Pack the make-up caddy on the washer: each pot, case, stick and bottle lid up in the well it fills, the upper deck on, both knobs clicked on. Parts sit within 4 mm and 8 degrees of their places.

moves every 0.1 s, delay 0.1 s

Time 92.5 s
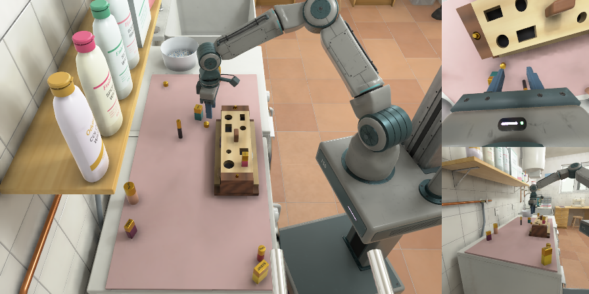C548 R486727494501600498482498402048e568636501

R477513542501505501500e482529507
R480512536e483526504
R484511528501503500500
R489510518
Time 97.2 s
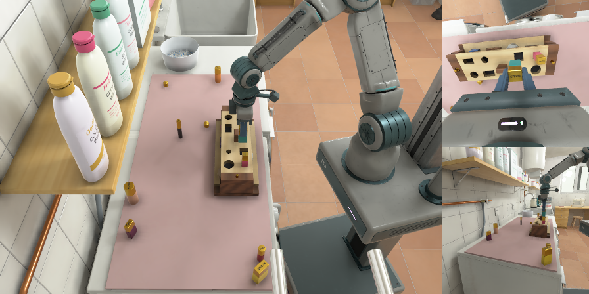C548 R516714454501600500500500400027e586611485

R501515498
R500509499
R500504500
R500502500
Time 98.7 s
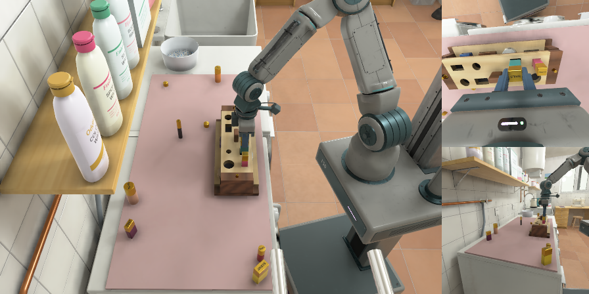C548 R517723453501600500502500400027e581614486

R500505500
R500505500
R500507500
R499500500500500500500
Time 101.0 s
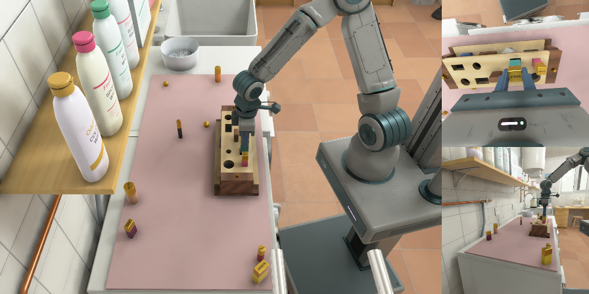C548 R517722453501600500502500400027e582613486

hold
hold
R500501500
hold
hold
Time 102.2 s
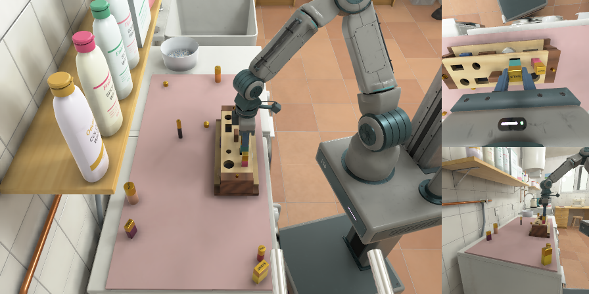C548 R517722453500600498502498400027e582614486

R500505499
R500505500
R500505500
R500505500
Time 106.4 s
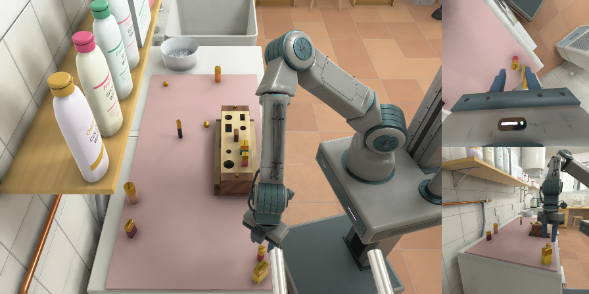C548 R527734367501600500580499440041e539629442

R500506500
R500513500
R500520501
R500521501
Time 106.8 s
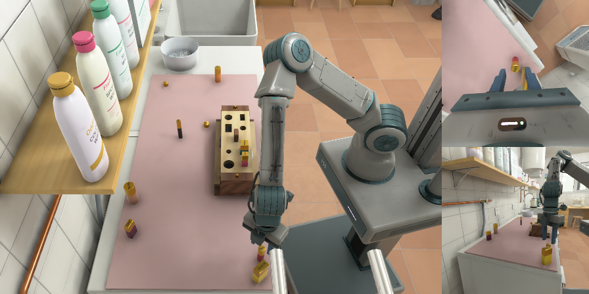C548 R527737367501600500580499440041e539630441

R501518501501500500500
R501513500e493510498
R501507499e493511502
R500504500e494509505
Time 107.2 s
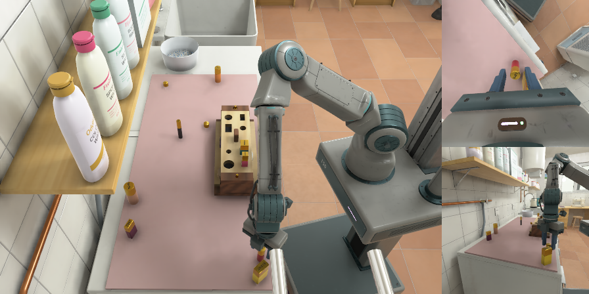C548 R528744367501600501580500440041e536634439

hold
hold
hold
R500500501500500500473
hold
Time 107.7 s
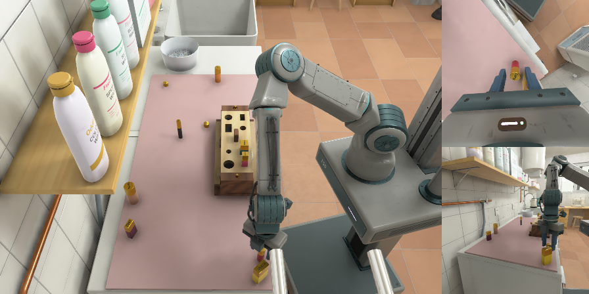C548 R528745367501600501580500440041e534636440

hold
hold
R500496500
R500491500500500500492
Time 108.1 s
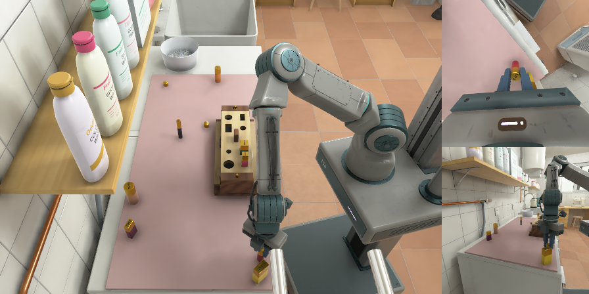C548 R528745367501600501580500440020e534636440

R499483502
R499474505500502500500
R499466514500504500500
R498461525500507500500
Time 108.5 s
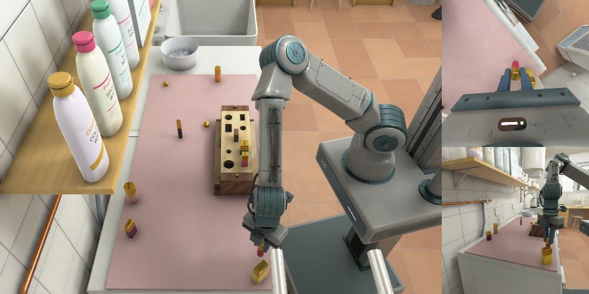C548 R527737369501600501579500438020e537633443

R497461536500510500500
R496465543500512500500
R497471547500513499500
R496476550500514499500
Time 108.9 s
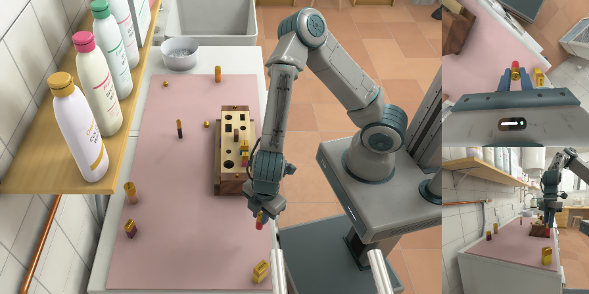C548 R526721384500600500569500428020e548622456

R496480552500514499500
R495482553501514500500
R495484554501515500500e535490531
R496486554500515500500
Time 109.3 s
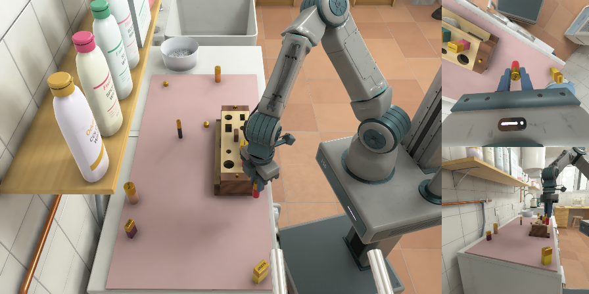C548 R524713405501600500553500415020e563615470

R496487554500515500500
R496487554500515500500
R495487554501515500500
R495487555501515499500e530500519
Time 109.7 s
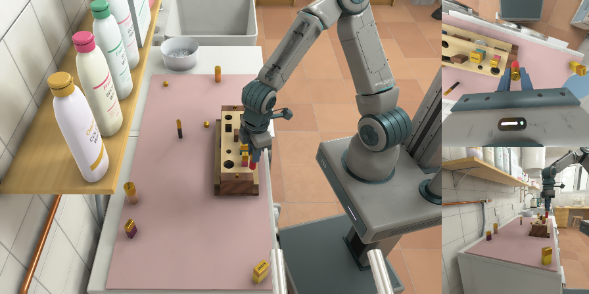C548 R522707427501600499534499406020e578612481

R495489555500515499500
R495491555500515500500
R495493555500515500500
R495496555501515500500
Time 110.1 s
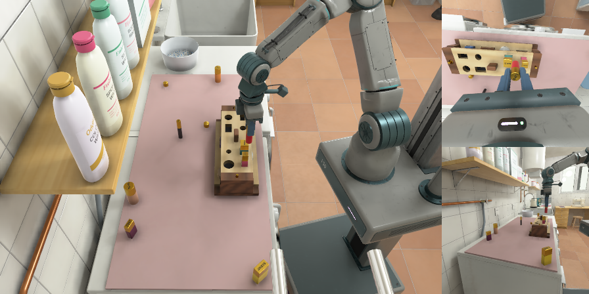C548 R519703450501600499513499401020e590612489

R495502555501515500500
R495509554501515500500e509509515
R496517548500513500500
R497527538500510500500
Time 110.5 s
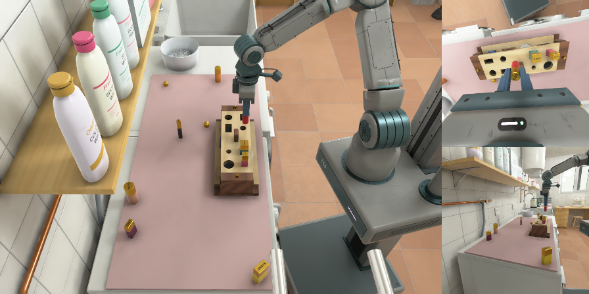C548 R517705472501600499492499400020e596614494

R498531525500507500500
R499529511
R499523504
R500516501501500501500
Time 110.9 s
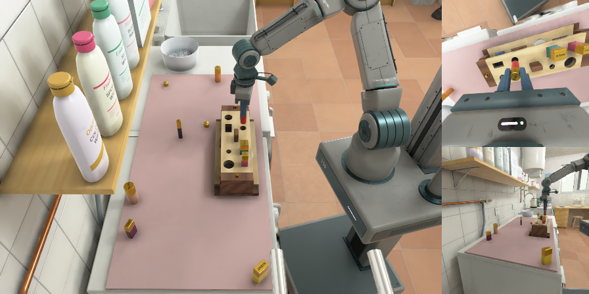C548 R516717481502600498483499401020e594620500

R500509500
R500504499
hold
hold
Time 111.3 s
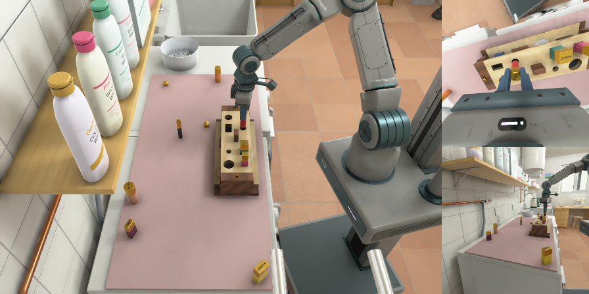C548 R516720481501600499483499401020e593621501

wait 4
R500501500
R501503500
R501505500
R501505501
R500505500
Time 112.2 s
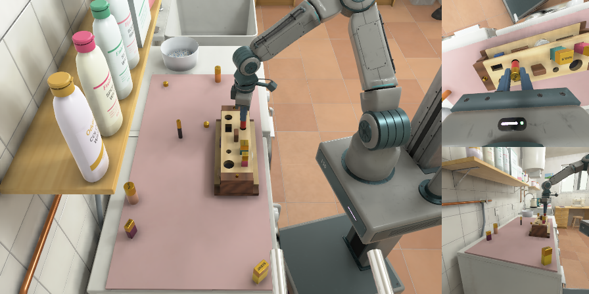C548 R516721481501600499483499401020e592622501

R500505500
R500505500
R500505500
R500505500
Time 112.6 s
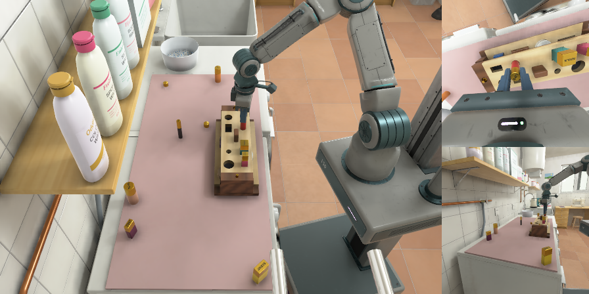C548 R516724481501600499483499401020e591623502

R500506500
R500506500
R500505500
R500503500
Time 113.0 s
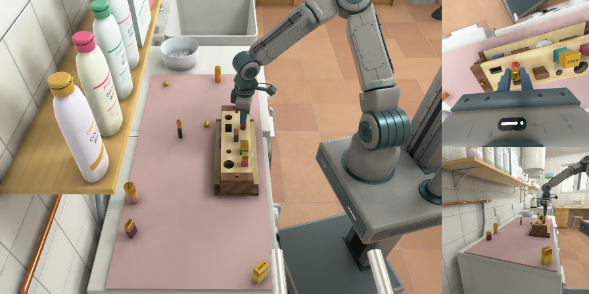C548 R516726481501600499483499401020e591624502

hold
hold
R500500500
hold
R500500500500500499538
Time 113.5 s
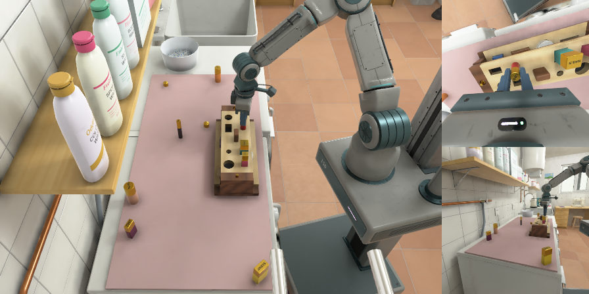C548 R516727481501600499483499401020e590624502

hold
hold
hold
R500495500
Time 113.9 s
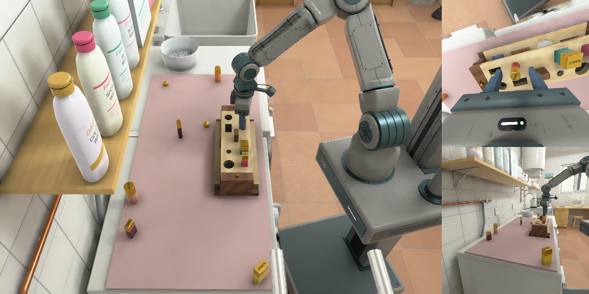C548 R516727481502600499483499401058e590624502

R500486499500500501500
R501477494500497501500
R502472486500493501500
R501475478500488500500
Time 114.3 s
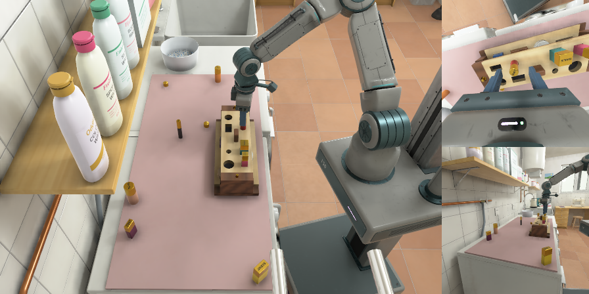C548 R517720479501600499486499401058e592622501

R501482471500484500500
R502490467500481500500
R502496465500480500500
R502500465500480499500
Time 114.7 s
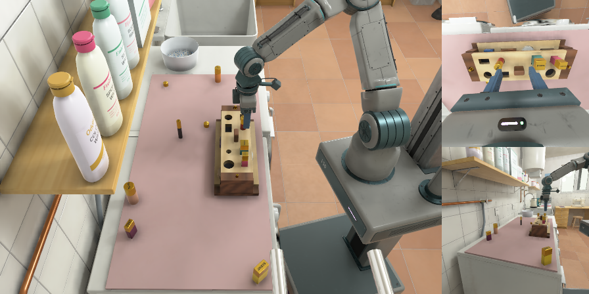C548 R518713467500600500509500400058e593618498

R502503465500481499500
R502504465499481500500
R502503465499481500500
R502503465500480500500
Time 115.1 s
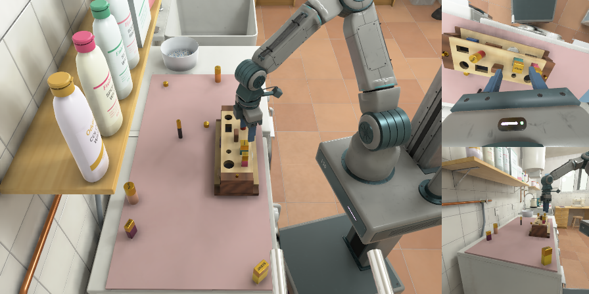C548 R518714453501600499536499407058e587619496

R502504464500480500500
R502504464500480500500e479507497
R502504465499481500500
R502503466499481500500
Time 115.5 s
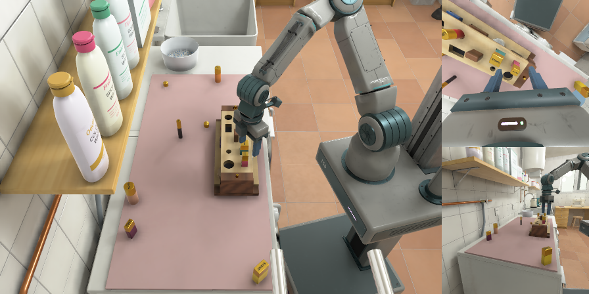C548 R519716439501600500561500421058e579621494

R502503465500481500500
R503503465500480500500
R503504465500480500500
R502504465500481500500
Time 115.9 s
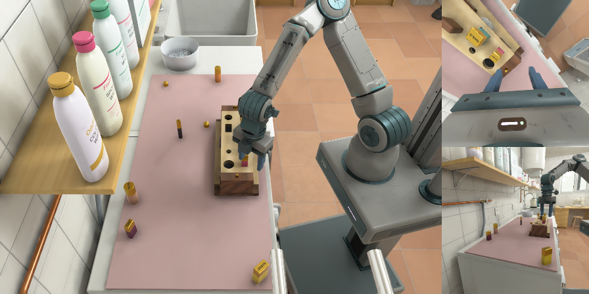C548 R521717424501600500580499441058e570623490

R502503464500481500500
R502503464499481500500
R502503465499480500500
R502504466500480500500
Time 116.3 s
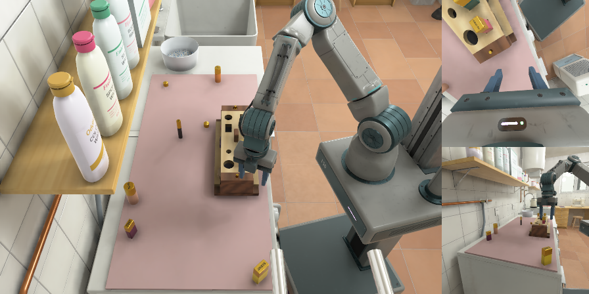C548 R522719410501600500594499465058e560626484

R502504465500481500500e475511481
R503504465500481500500e475512480
R502503465499481500500
R502503465500480500500
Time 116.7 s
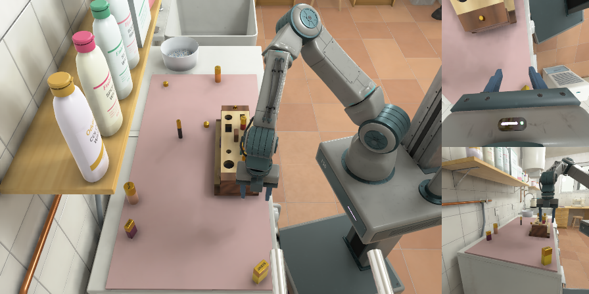C548 R523720396501600500600499492058e550630476

R502503465500480500500
R502503465500481501500
R502504465499481501500
R503504465499481500500
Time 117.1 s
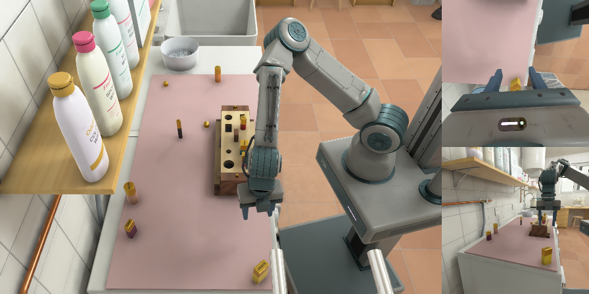C548 R524722381500600500598500520058e541634465

R502504465500480500500
R502503465500480500500
R502503465500481500500
R502505466500482500500
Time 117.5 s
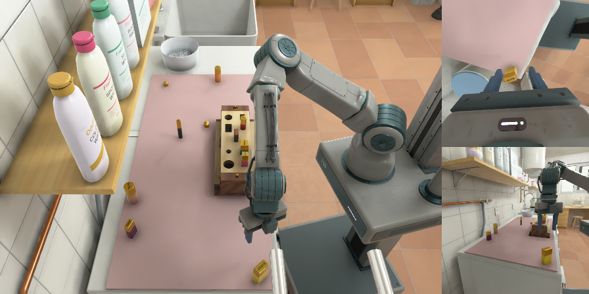C548 R525723367501600500589499546058e534639453

R502508469500483500500
R502512475499486500500
R502515482499490500500
R501515489500494501500
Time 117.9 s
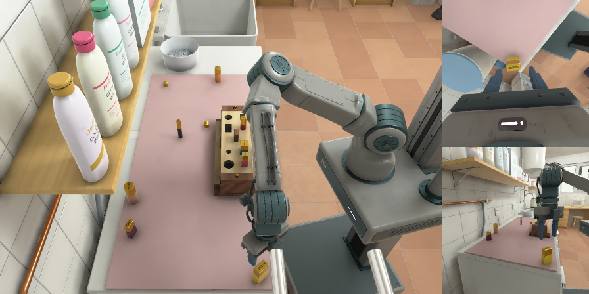C548 R526727355501600500576499564058e529645442

R500513495500497501500
R500509499
R500504501
hold
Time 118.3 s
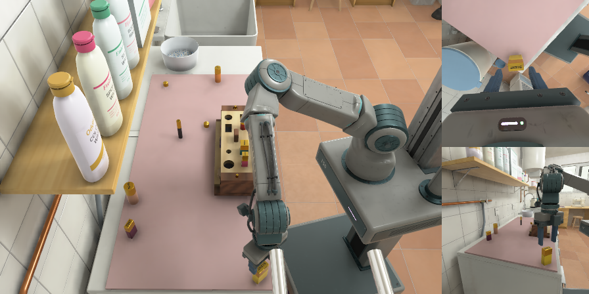C548 R526732353500600500574500568058e528648438

R500500500
hold
hold
R500506500500500500503
R501513500
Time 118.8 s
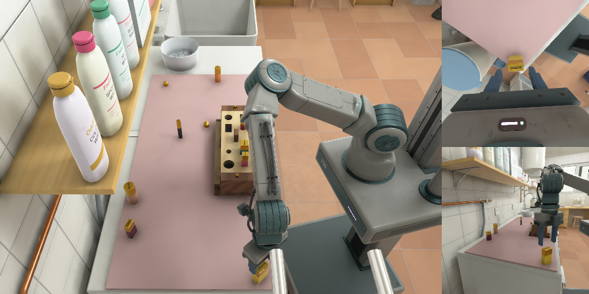C548 R526732353500600500574500568058e528648439

R501519500
R500520500500499499500e494514499
R500517500e495513499
R500512500500500500500e497508498
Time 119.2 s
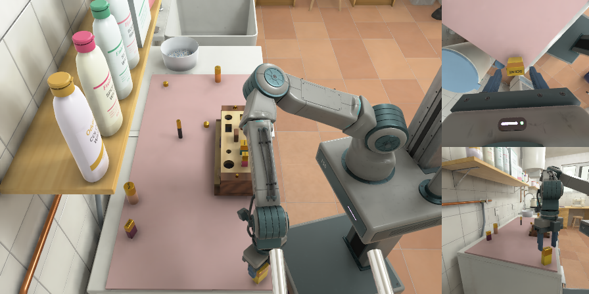C548 R526739353501600500574499568061e526652438

R500507500
hold
R500501500
R500500500
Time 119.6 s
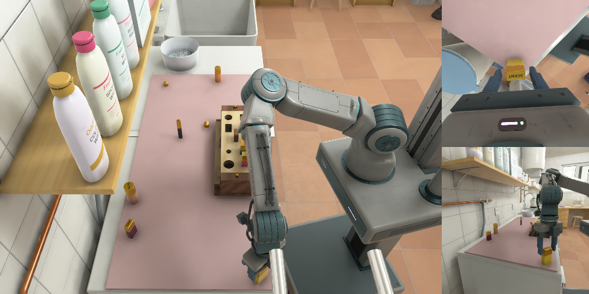C548 R526742353501600500573499568061e525654437

hold
hold
R500500500500500500472
hold
hold
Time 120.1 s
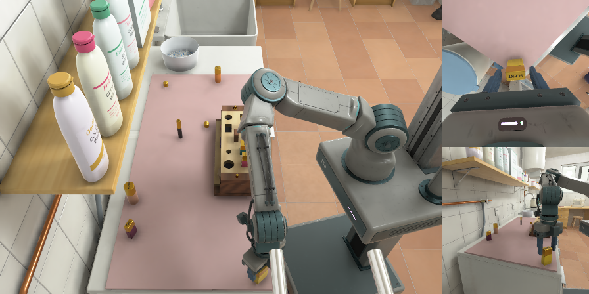C548 R526742353501600500573499568052e525654437

hold
R500497500
R500491500500500500492
R500482503500501500500
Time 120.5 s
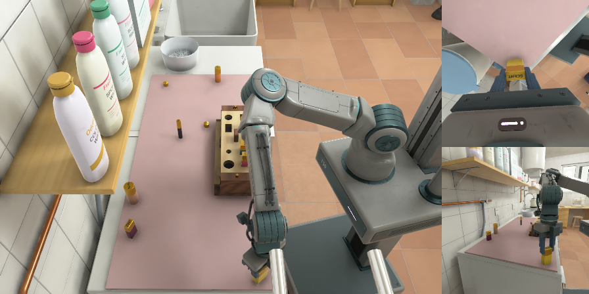C548 R526742353501600500573499568039e525654437

R499473506500503500500
R498468514500507500500
R496465522500512500500
R495469530500515500500
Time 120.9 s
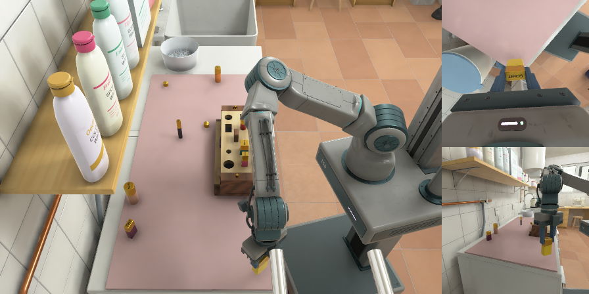C548 R525731357501600500578500563039e528648441

R495475534500517500500
R494481536500519499500
R494485537500519499500e516486533
R494487538501519500500e517488532
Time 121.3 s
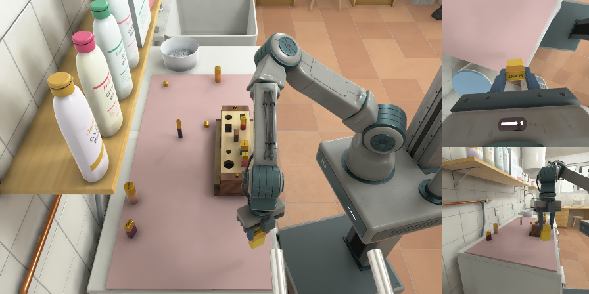C548 R523721371501600499591499541039e534639454

R494489538501519500500
R494490537500520500500
R493490537500520500500
R493490538500519500500
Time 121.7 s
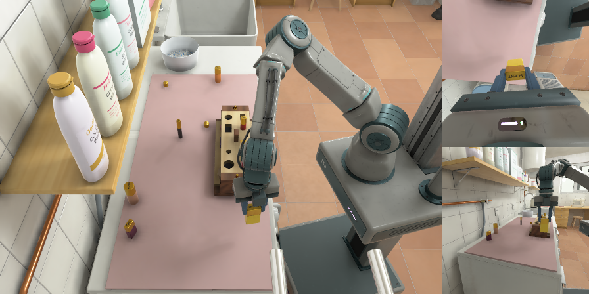C548 R520716386500600499599500515039e542634467

R494490538500519500500
R494490538500520500500
R494490538501520499500e523492523
R494490537501519499500
